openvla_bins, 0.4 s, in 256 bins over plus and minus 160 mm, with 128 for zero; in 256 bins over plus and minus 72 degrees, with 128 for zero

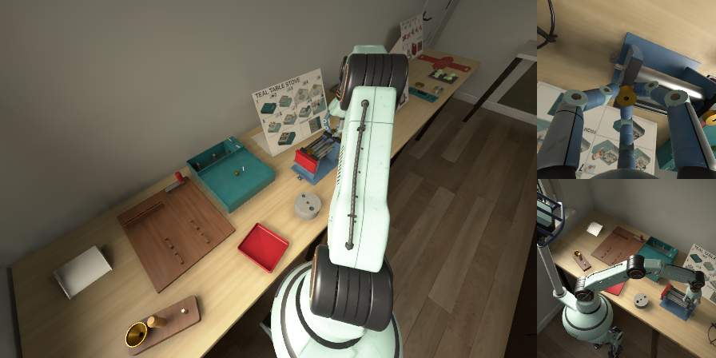R 283 -208 865, 1 63 78, -83 43 -34, 22, tips 0 -19 147, 17 10 146, -15 9 146. Base. Camera 700, 0 -63 -78

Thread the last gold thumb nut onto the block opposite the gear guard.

128 131 132 128 128 128 12 128 128 128 128 128 128 128 128 128 128 128 128
